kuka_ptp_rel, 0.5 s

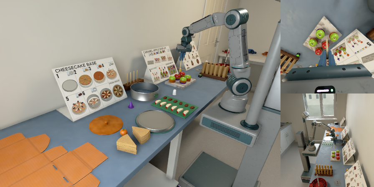R joints -35 11 -49 105 1 53 27, 528 -101 227, 21 -18 -96, 64 77 0, 7. Torso joints 481. Base. Camera -162 1148 544, 61 -68 -42, -73 -68 3

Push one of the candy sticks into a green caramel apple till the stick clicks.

PTP_REL {A1 9.32, A2 -1.48, A3 -1.80, A4 3.01, A5 2.65, A6 -2.91, A7 -12.75}
GRIP(0.0)
